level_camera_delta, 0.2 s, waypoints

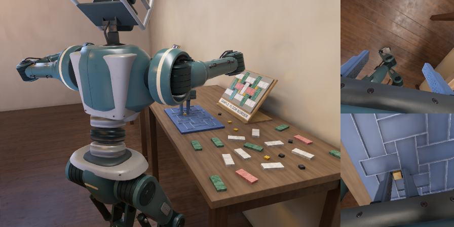R 65 454 1192, 0 100 0, 96 0 27, 23. L -420 333 1281, 0 100 0, 86 0 50, 110. Base. Camera 485, -1 36 93, 100 3 0

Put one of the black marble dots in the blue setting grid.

R500498500500500500507 B500500500
